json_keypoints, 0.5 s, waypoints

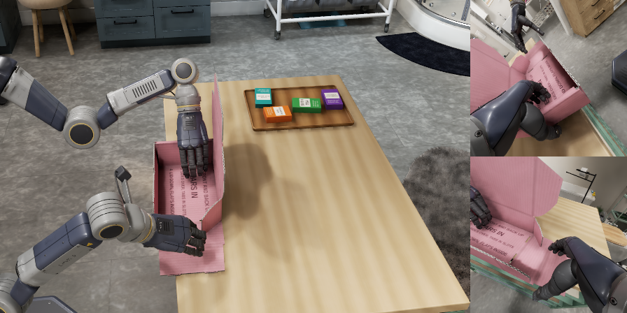R 517 -195 903, -1 42 -91, 100 2 0, 94, tips 15 -7 124, 21 101 125, 4 101 125, -12 102 122, -28 101 104. L 573 100 878, 5 3 -100, 3 100 3, 65, tips 16 -7 124, 21 -87 125, 4 -87 125, -12 -87 121, -27 -86 110. Base. Camera 524 -1054 1783, 12 79 -61, 99 -14 1
{"right": {"points": [518.4, -245.3, 1012.4, 460.2, -196.3, 903.5, 573.8, -193.8, 903.2], "thumb": [14.6, -7.4, 124.1], "index": [20.8, 101.0, 125.3], "middle": [4.3, 101.3, 125.0], "ring": [-12.2, 102.1, 121.9], "little": [-27.8, 100.8, 104.3]}, "left": {"points": [566.7, 96.2, 998.0, 574.2, 141.9, 879.5, 571.3, 57.4, 877.0], "thumb": [15.6, -7.2, 123.9], "index": [21.3, -86.6, 124.8], "middle": [4.5, -86.9, 125.0], "ring": [-12.2, -87.2, 121.3], "little": [-27.0, -85.9, 110.1]}, "base": [0.0, 0.0, 0.000]}

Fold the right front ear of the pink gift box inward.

{"right": {"points": [507.4, -230.2, 1011.2, 455.5, -174.4, 902.4, 568.7, -185.8, 902.0], "thumb": [14.5, -7.2, 124.6], "index": [20.7, 101.0, 125.3], "middle": [4.4, 101.3, 125.0], "ring": [-12.1, 102.0, 121.9], "little": [-27.7, 100.9, 104.4]}, "left": {"points": [566.9, 92.4, 986.4, 574.3, 143.1, 869.4, 571.7, 55.8, 864.1], "thumb": [15.4, -7.1, 123.9], "index": [20.3, -93.6, 125.8], "middle": [4.5, -86.8, 125.0], "ring": [-12.1, -87.4, 121.3], "little": [-27.7, -89.2, 108.8]}}
